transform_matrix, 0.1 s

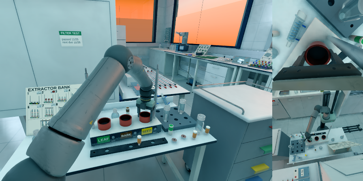R 506 -411 92, 0 0 -100, -70 -71 0, 77. Base. Camera -201 -156 569, 90 -25 -36, -26 -97 1
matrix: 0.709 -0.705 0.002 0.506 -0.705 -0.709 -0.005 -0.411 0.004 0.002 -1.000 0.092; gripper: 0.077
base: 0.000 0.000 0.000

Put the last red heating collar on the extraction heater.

matrix: 0.709 -0.705 0.002 0.506 -0.705 -0.709 -0.004 -0.411 0.004 0.002 -1.000 0.092; gripper: 0.098
